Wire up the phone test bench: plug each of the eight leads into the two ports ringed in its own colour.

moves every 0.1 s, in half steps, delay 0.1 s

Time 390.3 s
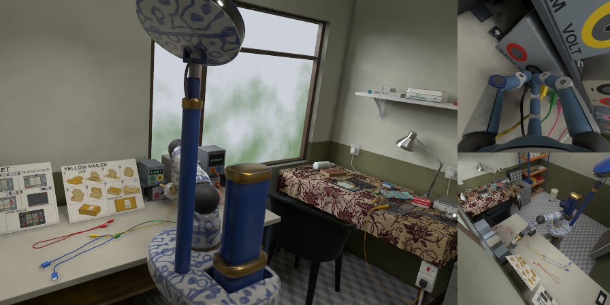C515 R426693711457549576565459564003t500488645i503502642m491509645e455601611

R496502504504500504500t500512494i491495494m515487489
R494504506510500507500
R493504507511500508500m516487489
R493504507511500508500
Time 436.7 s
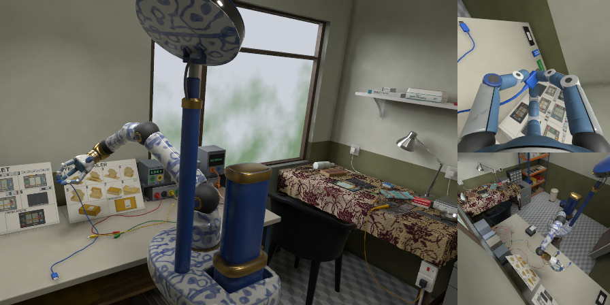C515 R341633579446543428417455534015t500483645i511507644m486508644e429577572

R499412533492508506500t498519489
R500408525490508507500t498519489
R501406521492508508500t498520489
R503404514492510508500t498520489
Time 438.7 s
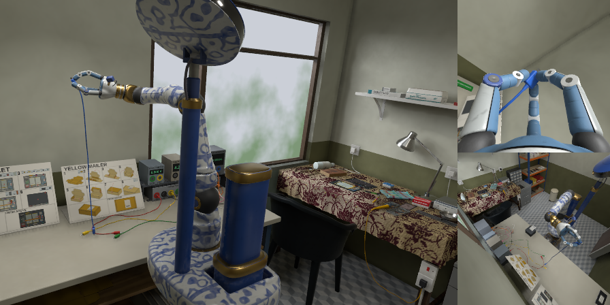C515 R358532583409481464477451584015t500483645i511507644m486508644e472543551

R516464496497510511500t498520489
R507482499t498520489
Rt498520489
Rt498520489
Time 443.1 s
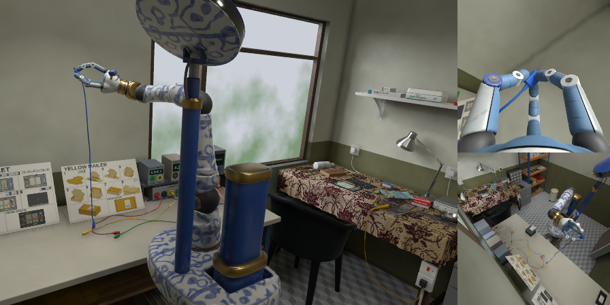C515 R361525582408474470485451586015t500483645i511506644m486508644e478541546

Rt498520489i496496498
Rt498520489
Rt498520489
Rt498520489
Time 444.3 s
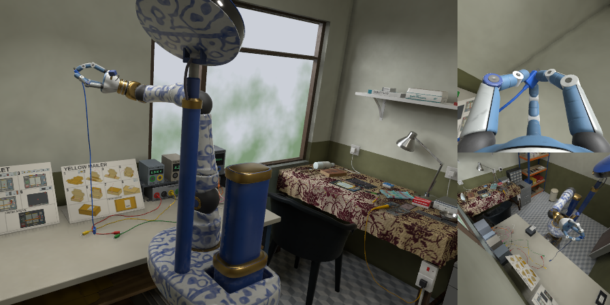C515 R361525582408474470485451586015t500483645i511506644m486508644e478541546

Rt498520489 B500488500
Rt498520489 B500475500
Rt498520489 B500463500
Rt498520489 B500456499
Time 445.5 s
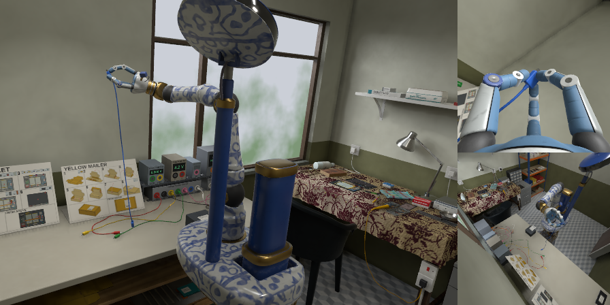C515 R385525600408474470485451586015t500483645i511506644m486508644e502541565

Rt498520489
Rt498520489
Rt498520489
Rt498520489
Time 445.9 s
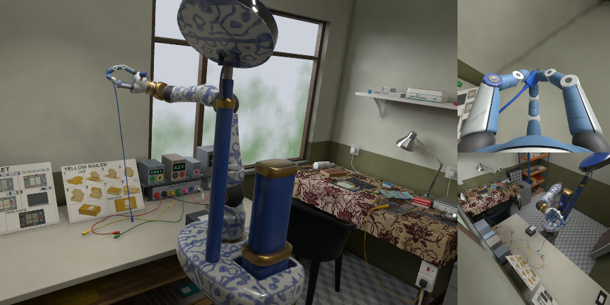C515 R385525600408474470486451586015t500483645i511506644m486508644e502541565

Rt498520489
Rt498520489
Rt498520489i496497498
R501498501t498520489
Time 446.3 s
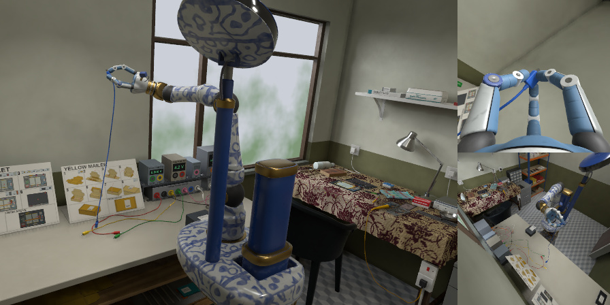C515 R385525601408474470486451586015t500483645i511506644m486508644e502541565

R513494510500504500500t498520489
R527490518500510500500t498520489
R545484531500514500500t498520489
R559478542500520500500t498520489
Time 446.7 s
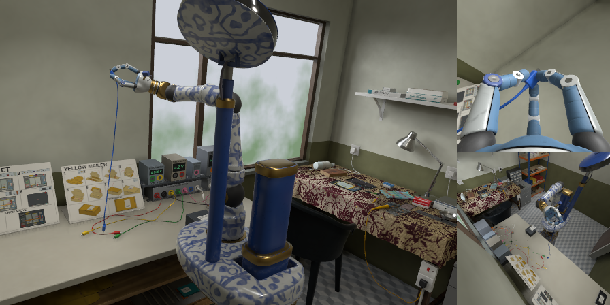C515 R389523603407474474490451587015t500483645i511507644m486508644e504541564

R569476552500524500500t498520489
R576472556500526500500t498520489
R576472556499526499500t498520489
R576472556499526499500t498520489
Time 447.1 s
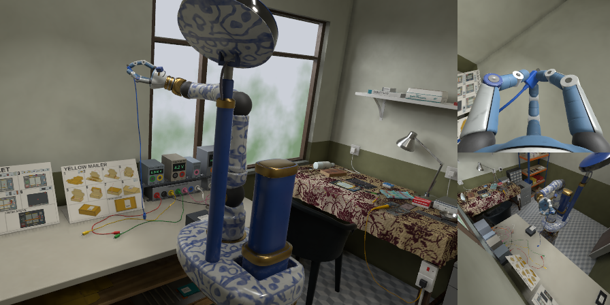C515 R402519614404473489503451587015t500483645i511507644m486508644e514540559

R576474556500524500500t498520489
R578478558501524499500t498520489
R578480558500524500500t498520489
R578482558500524500500t498520489
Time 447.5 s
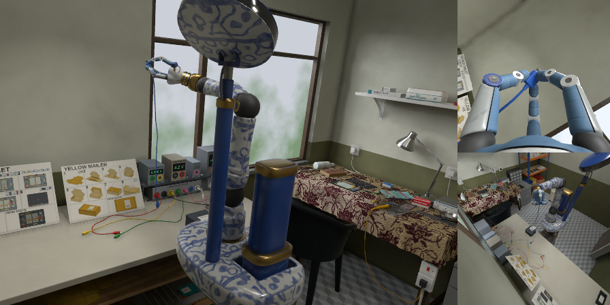C515 R418514626404474506518452585015t500483645i511507644m486508644e520540554

R576486556500522500500t498520489
R578488558500520500500t498520489
R579492556500518500500t498520489
R579494556500518500500t498520489
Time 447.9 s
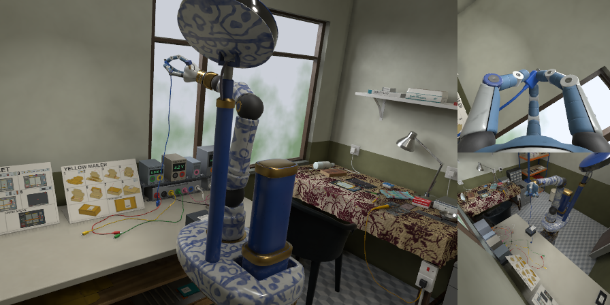C515 R435511639406474522532451581015t500483645i511507644m486508644e523540551

R579496556500518500500t498520489
R581498558500518500500t498520489
R581500558500518500500t498520489
R578500558500518500500t498520489
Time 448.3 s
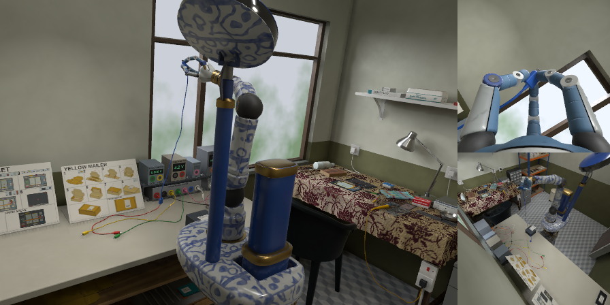C515 R453510652410474534542451576015t500483645i511507644m486508644e523540552

R579500556500518500500t498520489
R581502555500516500500t498520489
R582504554500516500500t498520489
R582506554500516500500t498520489
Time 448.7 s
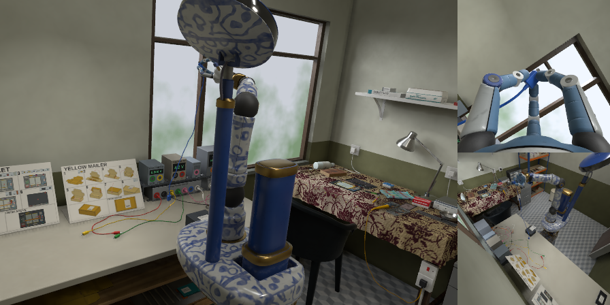C515 R473510666415475546552451570015t500483645i511507644m486508644e520540557

R584508549499516499500t498520489
R585512548499516499500t498520489
R586514547499516499500t498520489
R585516545499514499500t498520489
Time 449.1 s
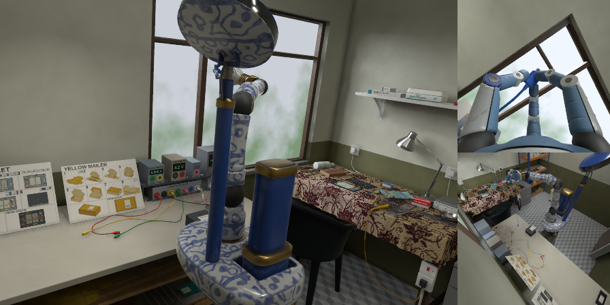C515 R491513677420476556559451564015t500483645i511507644m486508644e516540565

R586518541499514499500t498520489
R589520541497514497500t498520489
R588522539497514497500t498520489
R585524537497514497500t498520489
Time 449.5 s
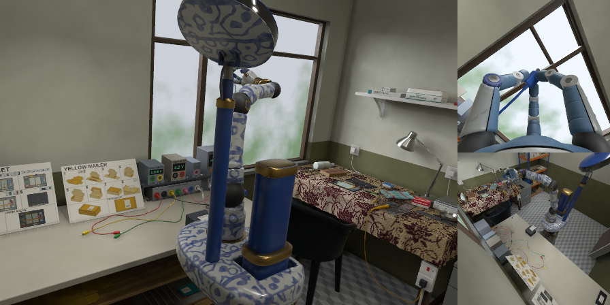C515 R510517686426479564564451559015t500483645i511507644m486508644e513542577

R581522532497514497500t498520489e506520557
R574518531499512499500t498520489
R554514525499508499500t498520489
R535510516499506499500t498520489
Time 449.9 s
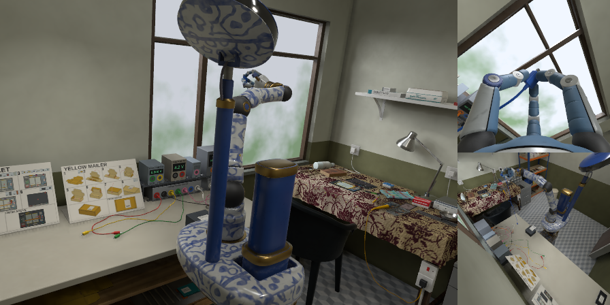C515 R527522694432482571568451554015t500483645i511507644m486508644e515547590

R517504506t498520489
Rt498520489
Rt498520489
Rt498520489
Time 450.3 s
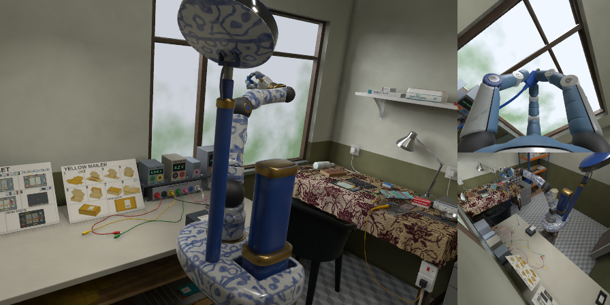C515 R530523695433483572569451553015t500483645i511507644m486508644e516548593

Rt498520489
Rt498520489
Rt498520489
Rt498520489
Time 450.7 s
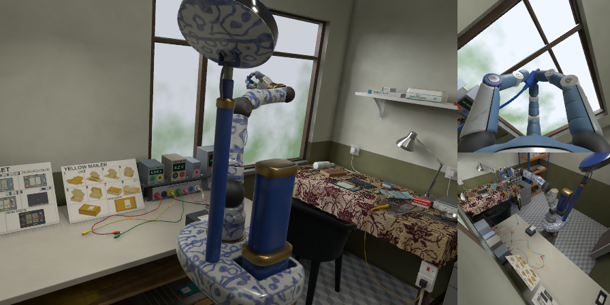C515 R530522695433483572569451553015t500483645i511507644m486508644e516548593

Rt498520489
Rt498520489
Rt498520489
Rt498520489
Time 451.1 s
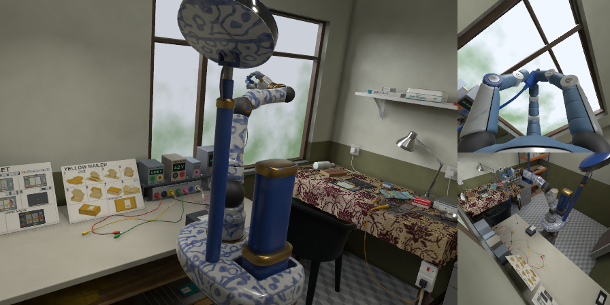C515 R530522695433483572569451553015t500483645i511507644m486508644e516548593

Rt498520489
Rt498520489
Rt498520489
Rt498520489
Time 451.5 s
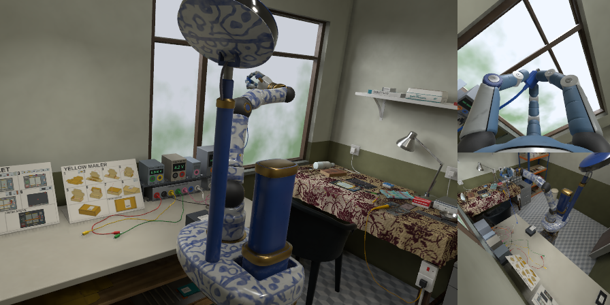C515 R530522695433483572569451553015t500483645i511507644m486508644e516548593

Rt498520489
Rt498520489
Rt498520489
Rt498520489
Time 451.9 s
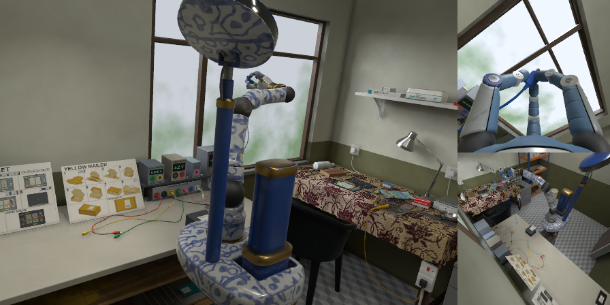C515 R530522695433483572569451553015t500483645i511507644m486508644e516548593

Rt498520489
Rt498520489
Rt498520489
Rt498520489
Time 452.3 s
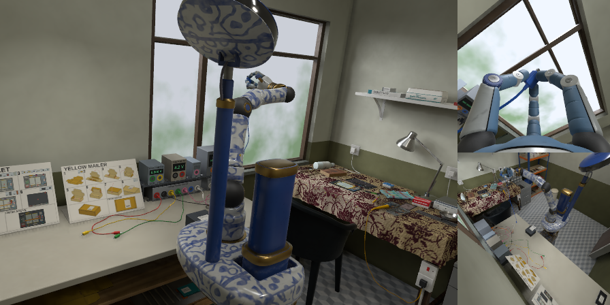C515 R530522695433483572569451553015t500483645i511507644m486508644e516548593

Rt498520489
Rt498520489
Rt498520489
Rt498520489
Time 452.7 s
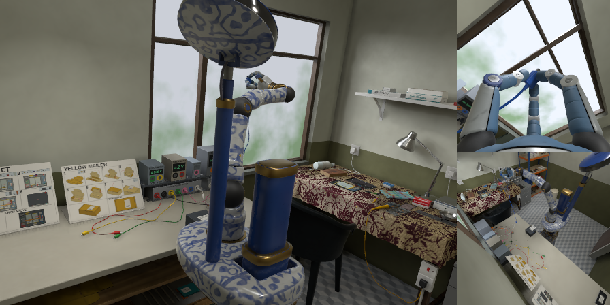C515 R530522695433483572569451553015t500483645i511507644m486508644e516548593

Rt498520489
Rt498520489
Rt498520489
Rt498520489
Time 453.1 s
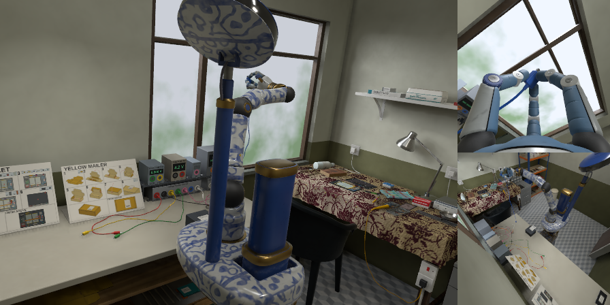C515 R530522695433483572569451553015t500483645i511507644m486508644e516548593

Rt498520489
Rt498520489
Rt498520489
Rt498520489
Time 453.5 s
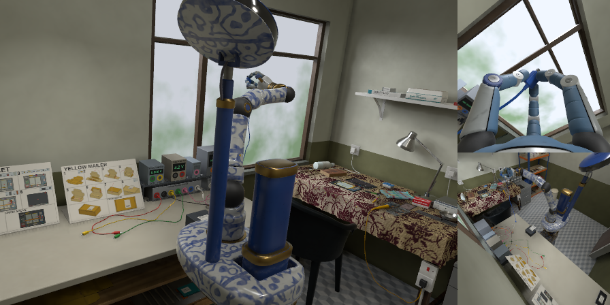C515 R530522695433483572569451553015t500483645i511507644m486508644e516548593

Rt498520489
Rt498520489
Rt498520489
R501500499t498520489
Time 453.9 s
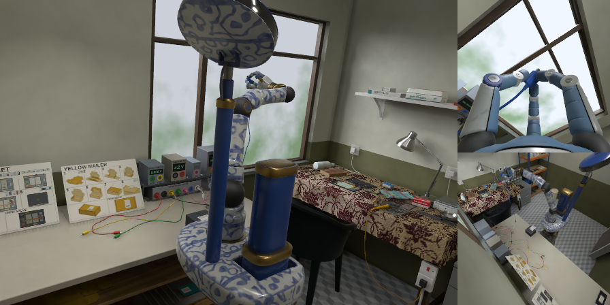C515 R530522695433483572569451553015t500483645i511507644m486508644e516548593

R506512494t498520489
R513526490497500497500t498520489
R517536486496500496500t498520489
R520542483496500496500t498520489
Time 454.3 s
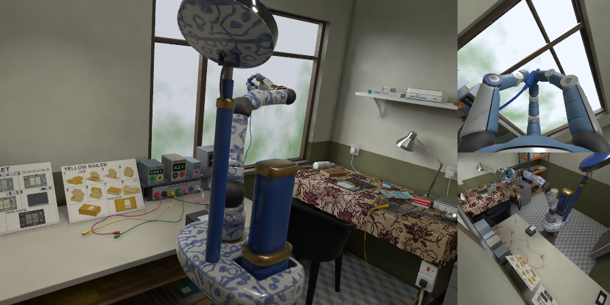C515 R532526694433484572569450553015t500483645i511507644m486508644e516548592

R520546483494500494500t498520489
R520548483493498496500t498520489
R516550484493498496500t498520489
R513552484494500494500t498520489
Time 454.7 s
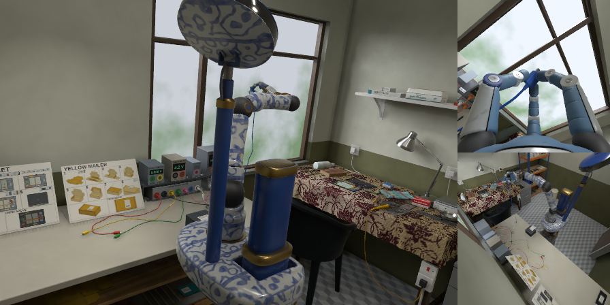C515 R536537690432489572567451555015t500483645i511507644m486508644e517548591

R506556486493500493500t498520489
R503560486492500492500t498520489
R499562487492500492500t498520489
R496560487492500492500t498520489e490500501
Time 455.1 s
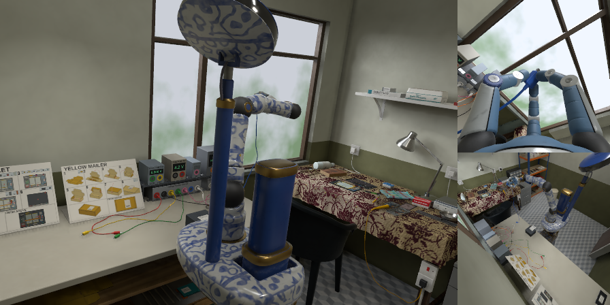C515 R537549687432496573565450557015t500483645i511507644m486508644e517547590

R490560487492498492500t498520489
R487562487490498493500t498520489
R484560484490500493500t498520489
R480560483492498492500t498520489
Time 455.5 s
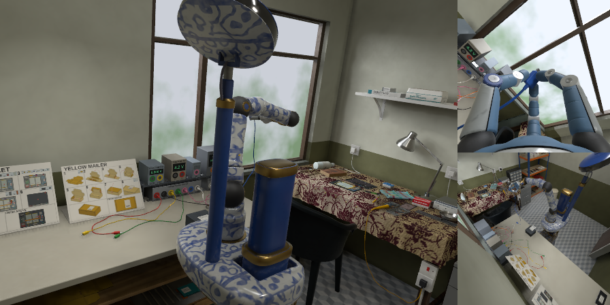C515 R535563684432504573562450561015t500483645i511507644m486508644e515547590

R470566479490498490500t498520489
R462570479489498489500t498520489
R453570473489496489500t498520489
R452570472489496489500t498520489
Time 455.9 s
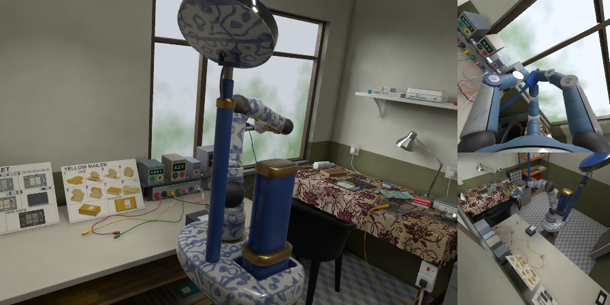C515 R528578680431513572558450564015t500483645i511507644m486508644e513545585

R449570472489496489500t498520489
R449570472490496490500t498520489
R450570479489498492500t498520489
R450574487487498490500t498520489
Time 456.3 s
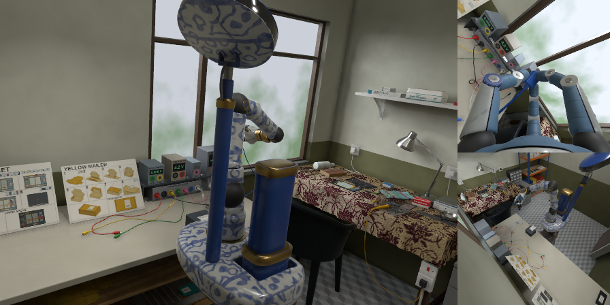C515 R517593674431522569553451569015t500483645i511507644m486508644e512543577

R450578496487498487500t498520489
R453582507489500489500t498520489e473506527
R456582518489500489500t498520489e462514547
R459582530489502489500t498520489e458522557
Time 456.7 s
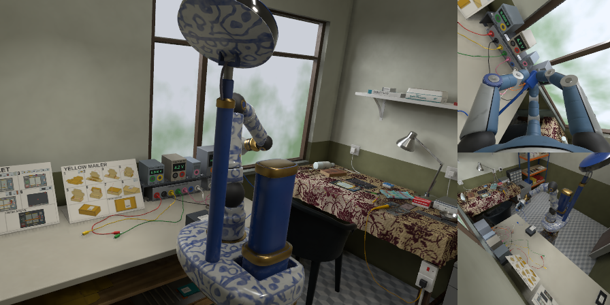C515 R507611674433533566549453573015t500483645i511507644m486508644e509543579

R462584538489504489500t498520489e455530562
R463582542490504490500t498520489e453534564
R463582545490504490500t498520489
R466582545490504490500t498520489
